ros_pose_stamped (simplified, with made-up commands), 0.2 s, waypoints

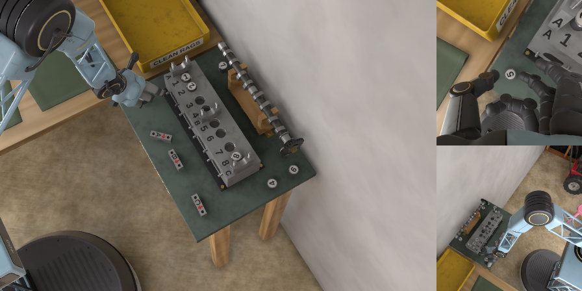R 637 296 888, 34 22 -91, 47 -88 -4, 40, tips 0 -32 176, 30 60 178, 0 31 179, -30 -25 119. Base. Camera 457 -497 2252, 20 34 -92, 85 -53 -1
pose: {position: {x: 0.6372, y: 0.2958, z: 0.8878}, orientation: {x: -0.949, y: -0.236, z: -0.199, w: 0.069}}
gripper: {position: 0.0397}
thumb: {thumb_x: 0.0000, thumb_y: -0.0325, thumb_z: 0.1760}
index: {index_x: 0.0303, index_y: 0.0604, index_z: 0.1780}
middle: {middle_x: 0.0000, middle_y: 0.0305, middle_z: 0.1786}
ring: {ring_x: -0.0303, ring_y: -0.0253, ring_z: 0.1188}
base: {forward: 0.0000, left: 0.0000, turn_left: 0.000}

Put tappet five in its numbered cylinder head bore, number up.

pose: {position: {x: 0.6376, y: 0.2954, z: 0.8782}, orientation: {x: -0.949, y: -0.236, z: -0.199, w: 0.069}}
thumb: {thumb_x: 0.0000, thumb_y: -0.0328, thumb_z: 0.1758}
index: {index_x: 0.0303, index_y: 0.0610, index_z: 0.1782}
middle: {middle_x: 0.0000, middle_y: 0.0306, middle_z: 0.1785}
ring: {ring_x: -0.0303, ring_y: -0.0253, ring_z: 0.1187}
